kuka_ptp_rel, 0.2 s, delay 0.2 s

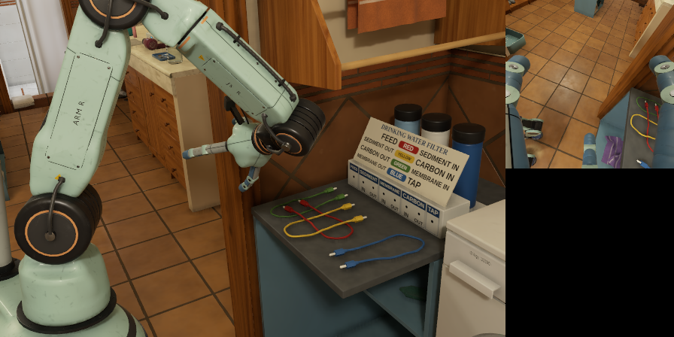R joints 37 11 120 53 93 -42, 320 -10 1093, 6 90 -44, 95 -19 -26, 142, tips 0 -82 147, 71 41 147, -71 41 147. Torso joints 250. Base. Camera -277 -774 1487, 60 69 -41, 73 -68 -7

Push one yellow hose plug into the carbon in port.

PTP_REL {A1 -0.07, A2 -0.24, A3 -0.19, A4 0.26, A5 0.12, A6 -0.06}
SET_torso({t1 -18.0})
